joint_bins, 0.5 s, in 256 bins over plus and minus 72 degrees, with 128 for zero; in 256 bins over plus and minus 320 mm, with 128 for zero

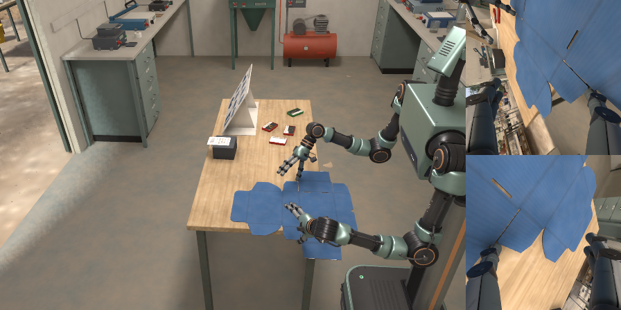R joints 7 9 108 35 -83 -38, 547 -174 863, 46 44 -77, 54 55 63, 126, tips 0 -76 145, 12 74 147, -12 74 146. L joints 5 14 102 59 -76 -57, 534 142 867, 40 -70 -59, -29 51 -81, 126, tips 0 75 145, 12 -74 147, -12 -74 147. Torso joints 702. Base. Camera 619 1271 1955, 11 -82 -56, -99 -10 -4

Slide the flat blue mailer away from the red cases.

130 131 131 131 123 133 242 128 132 130 128 126 129 128 125 129 130 132 131 131 126 132 255 128 128 128 128 128 128 128 128 128 128 128 128 128
